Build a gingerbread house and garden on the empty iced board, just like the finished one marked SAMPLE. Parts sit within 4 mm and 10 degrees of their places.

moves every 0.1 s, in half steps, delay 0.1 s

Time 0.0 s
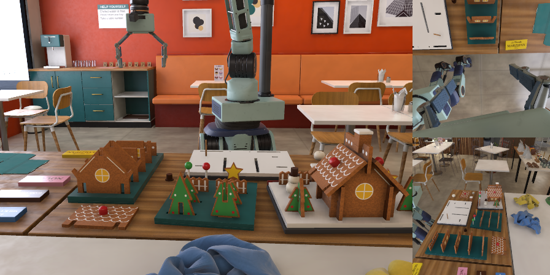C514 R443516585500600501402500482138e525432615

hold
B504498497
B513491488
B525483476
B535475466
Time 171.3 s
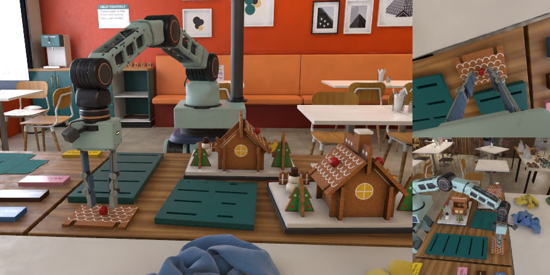C514 R439583448500600500400500510038e468487527

R500518500
hold
hold
R500500500500500500462
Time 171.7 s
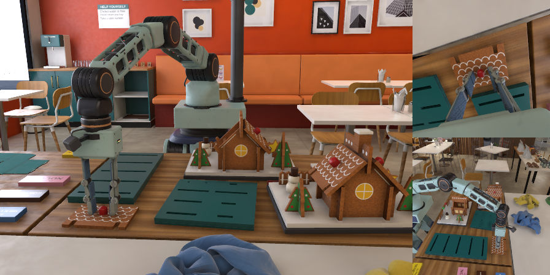C514 R439586448499600500400499510038e468488527

hold
hold
hold
hold
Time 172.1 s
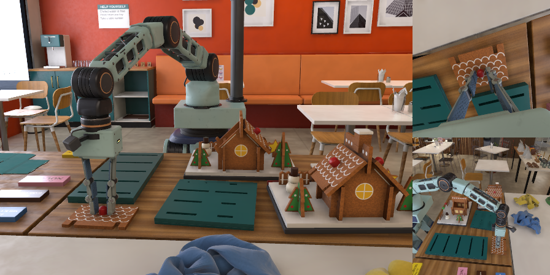C514 R439586448499600500400499510021e468488527

hold
R502498499
R502486499
R503472501499502498500
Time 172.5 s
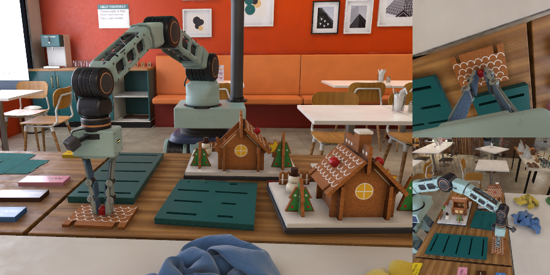C514 R439586448499600500400499510018e468488527

R512458514500508496500
R524450528501516493500
R538452541501524488500
R549462553500530484500
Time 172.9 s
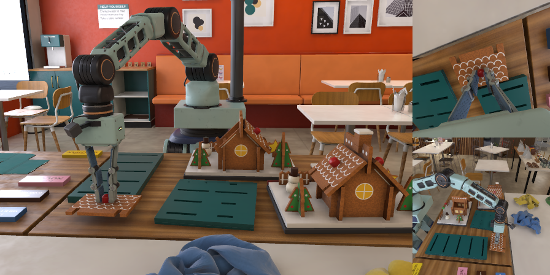C514 R443577452503600499402503519018e469475532

R554470557503532480500
R554470557506534481500
R554470557506534481500
R554470557506532481500
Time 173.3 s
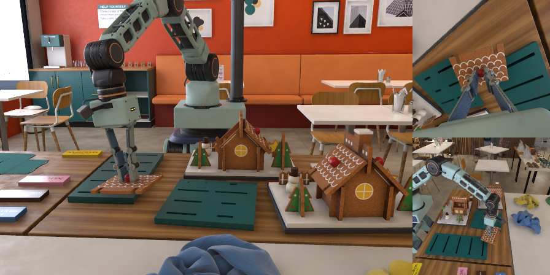C514 R453571463514599498409514540018e471464539

R554468557507532480500
R555470556510532481500
R554470557510532481500
R554470557512532480500
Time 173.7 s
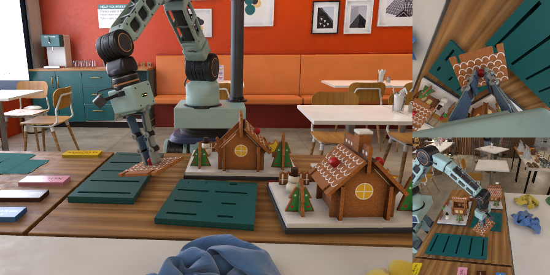C514 R467563477529596497427524564018e474450551

R554470557512530480500
R555470556515530481500
R554470557515530481500
R554470557515530481500
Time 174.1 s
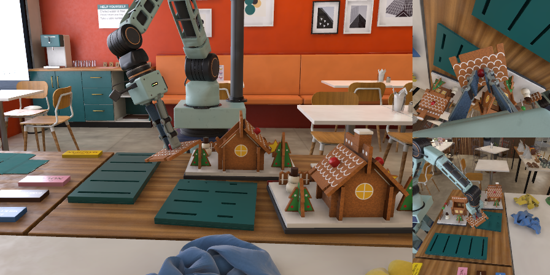C514 R479557490541591497449526582018e477442561

R554470557515528481500
R556468558516528480500
R554468557518528479500
R554470557519526481500
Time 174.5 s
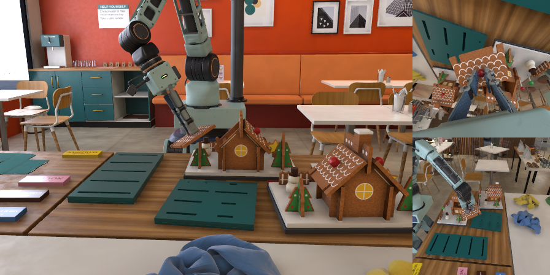C514 R490551501552586496469523592018e479437569

R554470557519526481500
R554470557521526480500
R554472557521524480500
R552480554520522482500
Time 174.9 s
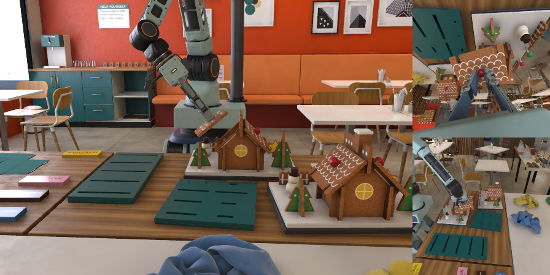C514 R503544516564577495495511599018e485432581

R537516539516516487500
R522552524510510490500
R507556510506504494500
R502538504
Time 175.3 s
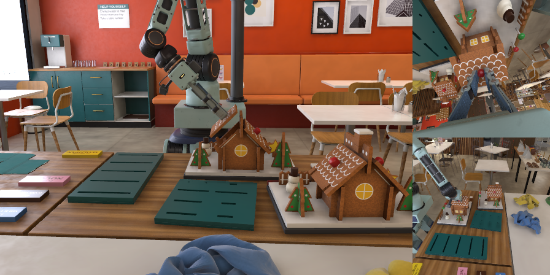C514 R511548523570571495506501600018e484432580

R500518500
hold
R498500501
hold
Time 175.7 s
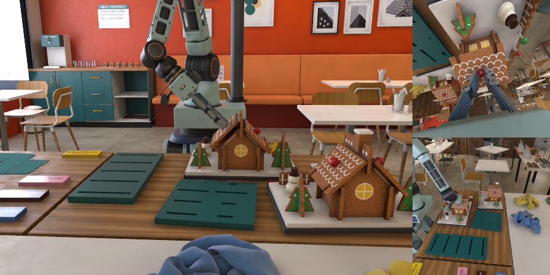C514 R511553523570571496506500600018e482434576

hold
hold
R504504512
R507508521
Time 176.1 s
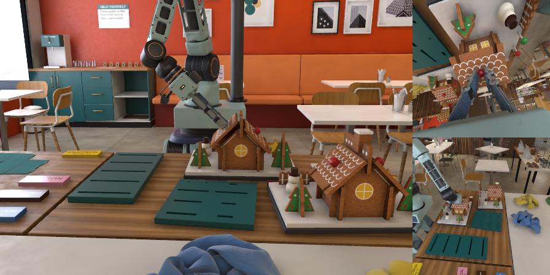C514 R511553524570571496506500600018e482433576

R507508517
R502508504
R499510498
R499512498
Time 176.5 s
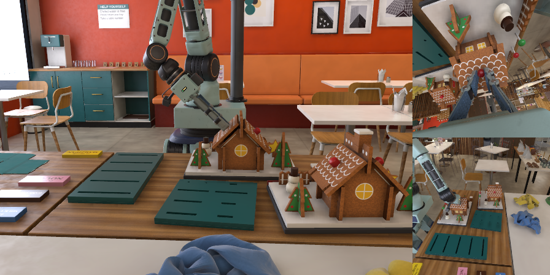C514 R512555526570571496506500600018e482434576

R498516501
R501520502
R500514500
hold
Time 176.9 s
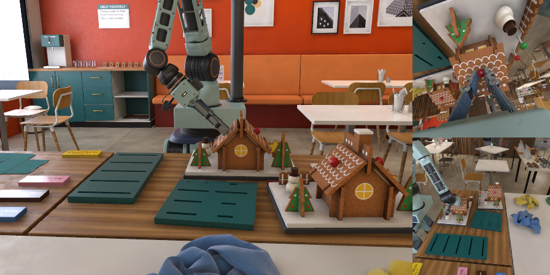C514 R512558526571570496506500600018e481435573

hold
hold
R498504501499500503520
hold
hold
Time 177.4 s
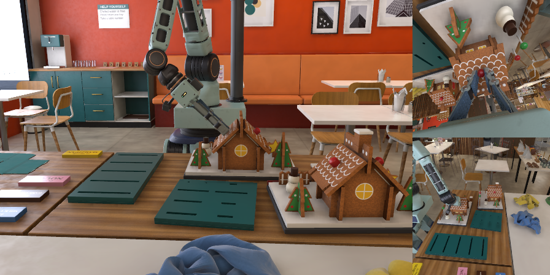C514 R512559527571571495506500600024e480435573

R500502500500500500500
hold
hold
R493492499
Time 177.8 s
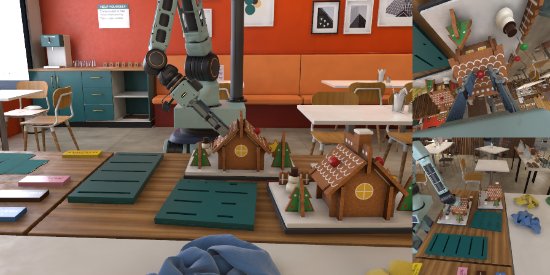C514 R511559527571571495506501600038e480435573

R475474500
R477454499496498502500
R501438497494492506500
R529436491490486510510
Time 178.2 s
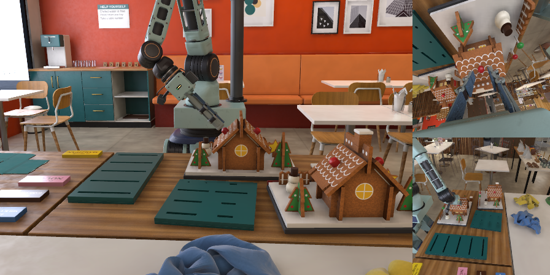C514 R508550526569572495504503600038e484432581

R545444487483480514500
R551454484481476515500
R552458483482474517500
R554466482480474518500
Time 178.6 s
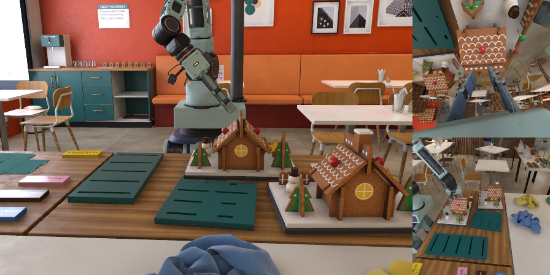C514 R518540523562578496488514598038e491429590

R553476485482474517500
R553486485483472516500
R552496483483472516500
R554504482483472516500
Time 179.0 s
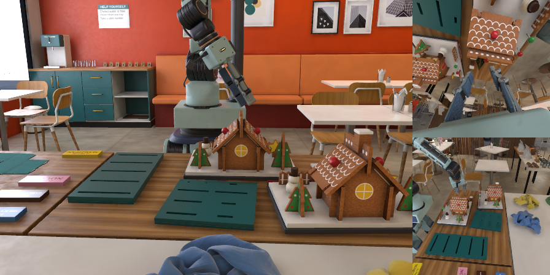C514 R531535519550586497463525589048e496428596

R553512485486472517500
R552518483486472517500
R552520483486470517500
R553522485488470516500
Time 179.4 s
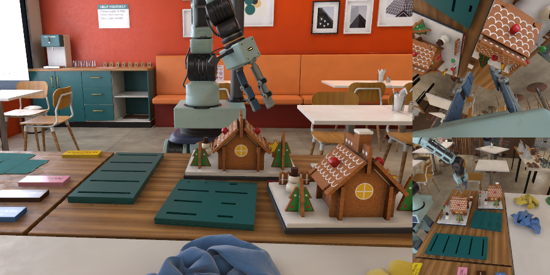C514 R541538516540591498443527578048e497428592

R553524485488470516500
R551524484489470517500
R551522484491468516500
R553522485492468515500
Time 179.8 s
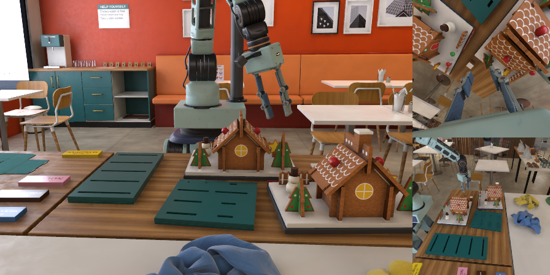C514 R554544512527596499421523557048e501431580

R553524485492468515500
R551526486492470515500
R551530486495468516500
R553546485495468516500
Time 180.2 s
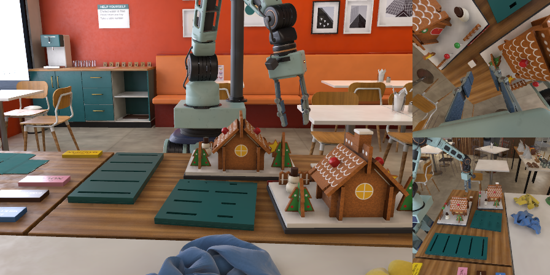C514 R565549509515599500407514535048e509436569

R552572483495468516500
R549584485496470514500
R544584485498472513500
R535570490499478510500
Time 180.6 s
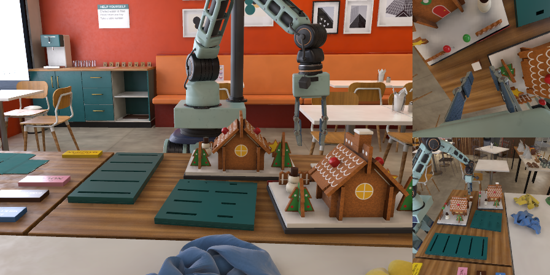C514 R576566505503600500401503512048e521447555

R521552493498486505500
R508528498499494503500
R502510499
hold
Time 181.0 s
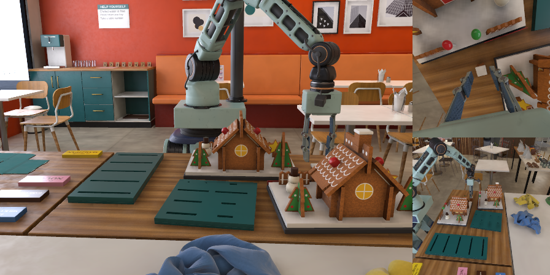C514 R579574504499600500400499505048e526453551

hold
hold
R500520500500502500500
R499538503500504500500
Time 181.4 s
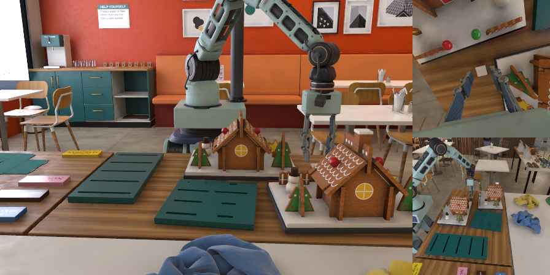C514 R579575504500600500400500506048e527453551

R499542503
R500532500
R499518498
hold
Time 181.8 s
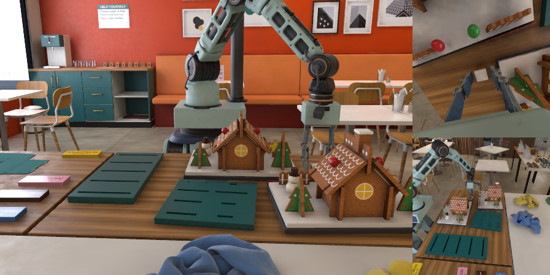C514 R579582504500600500400500507048e529456549

hold
R500498500500500500460
R500500500500500500460
R500500500500500500460
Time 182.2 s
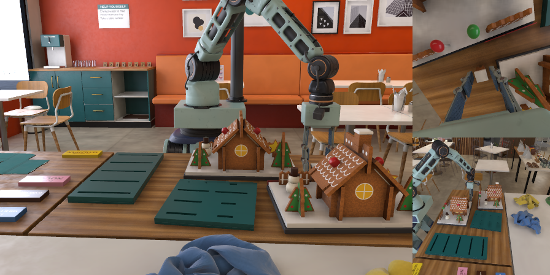C514 R579582504500600500400500507036e529456549

R500500500500500500464
hold
hold
R500498500
R500486500
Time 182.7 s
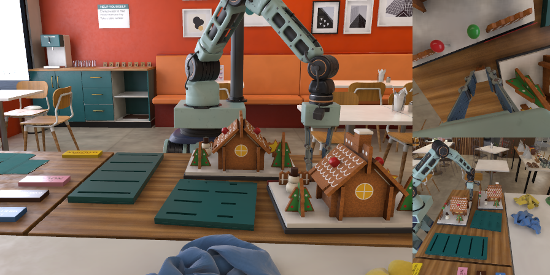C514 R579582504500600500400500507027e529456549

R498472501
R488458504499500498500
R478446505500500496500
R464430508501500493500
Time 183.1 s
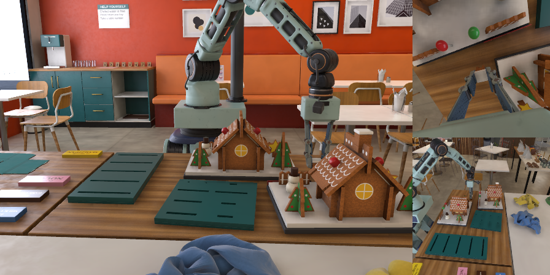C514 R578575505501600499400501507027e524451553

R454420511501500493500
R450416513501500493500
R449418514501500493500
R446420513500500491500
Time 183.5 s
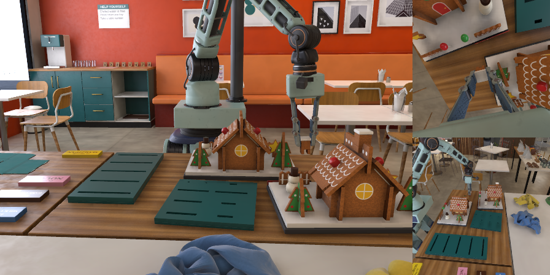C514 R569560507506600499400506507027e515442561

R441422514501500490500
R431436515501500488500
R421450518501498486500
R414458522501498486500
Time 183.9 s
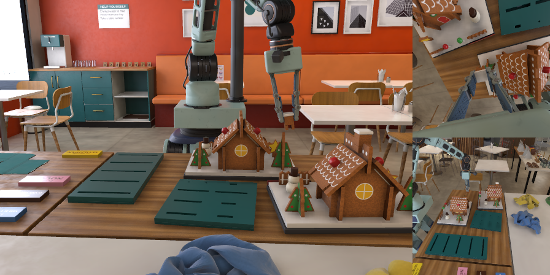C514 R556544510514599498401514507027e503433576

R411460521500500487500
R413462520500500487500
R413466520500500487500
R419484519501500488500
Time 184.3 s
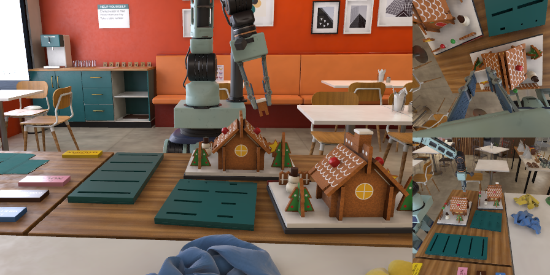C514 R536535515526597497404526507027e498428593

R429500516501498488500
R455512509501498493500
R480518504
R495516503
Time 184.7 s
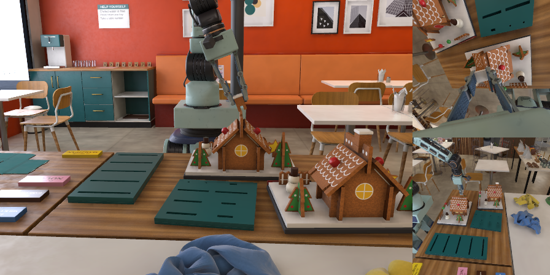C514 R522533518535594497406535506027e497427598

R498506501
hold
hold
R499514503503500501500
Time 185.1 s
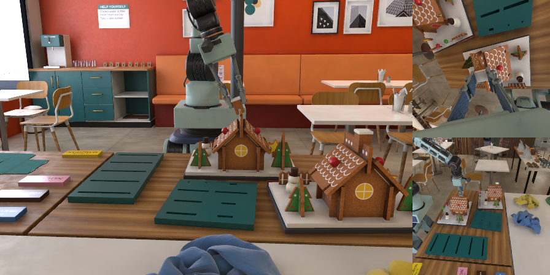C514 R521535519534594498406534506027e496427597

R500526504
R501520502
R503506501
R505502502
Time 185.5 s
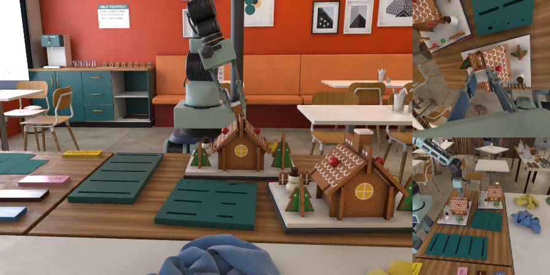C514 R521539519534594499406534506027e496428595

R509502500501500502500
R507502501501500506500
R507504501502500512500
R509504500502500524500
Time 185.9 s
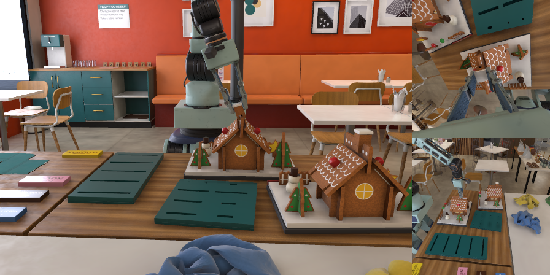C514 R522540519530595499405530506027e496428595

R509504500502500533500
R513506500502500538500
R513508500503500535500
R508510498501500522500
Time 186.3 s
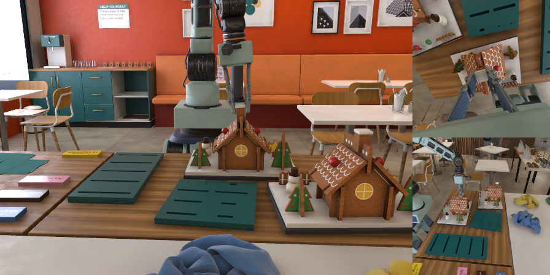C514 R525541519503600501400503507027e499428591

R502512499
hold
R499504503
hold
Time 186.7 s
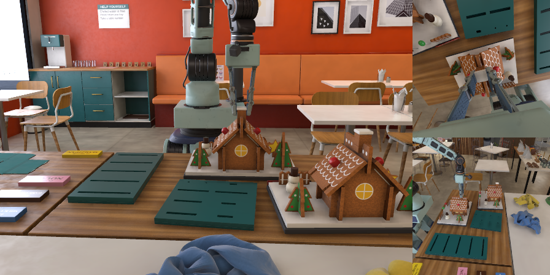C514 R526542519500600501400500507027e499429590

hold
R500504500501500502520
hold
hold
hold
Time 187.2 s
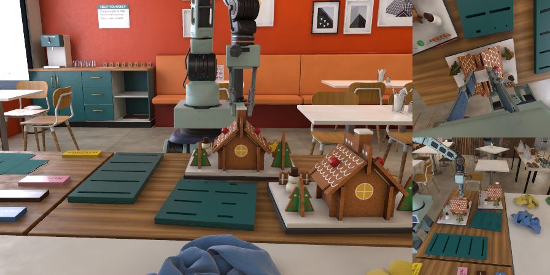C514 R526543519499600501400499507045e499429589

hold
hold
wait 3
Re511500503
hold
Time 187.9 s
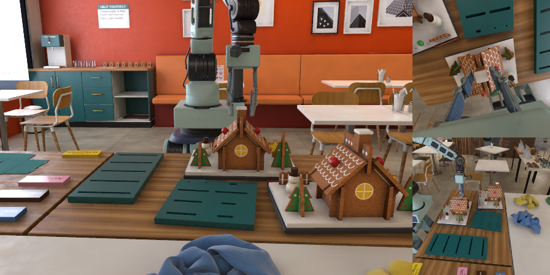C514 R525543519499600501400499507048e500429589

Re512500505
hold
Re511500503
hold
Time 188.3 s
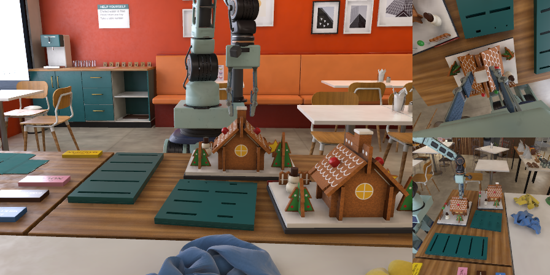C514 R526543519499600501400499507048e502429590

Re511500503
R497494499
R500468500
R498438501
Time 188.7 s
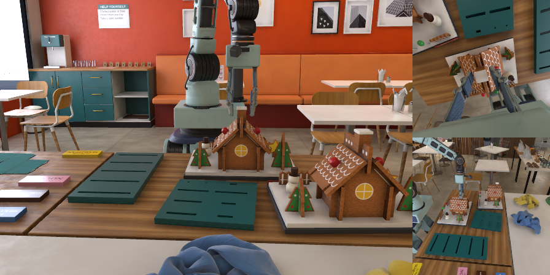C514 R526541519499600501400499507048e503428592

R496424514
R492422527
R489428535
R488434536502500499500
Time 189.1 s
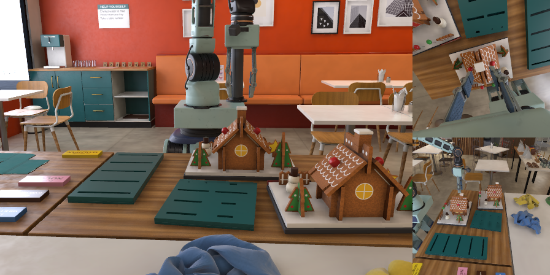C514 R524525523499600501400499507048e497427603

R490450528
R494466519e481500519
R499484510
hold
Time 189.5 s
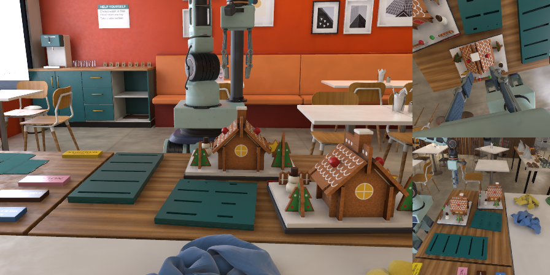C514 R523515529500600501400500507048e493427609

hold
hold
hold
hold
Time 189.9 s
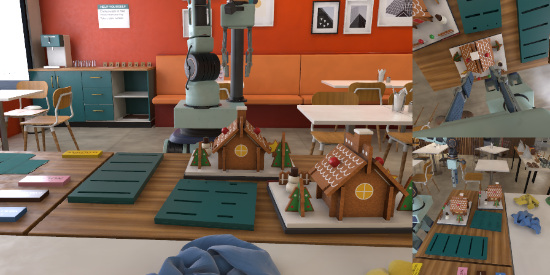C514 R522515529500600501400499507048e494427608

hold
hold
hold
hold
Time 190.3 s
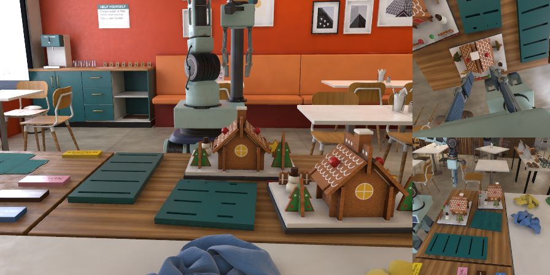C514 R522515529499600501400499507048e494427608

hold
hold
hold
hold
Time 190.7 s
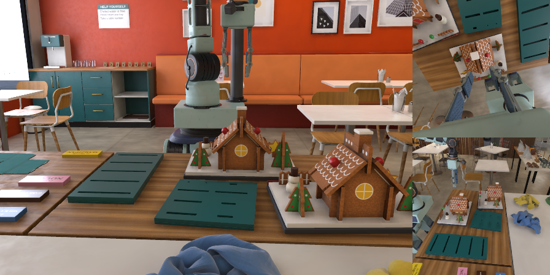C514 R522515529499600501400499507048e494427608

done
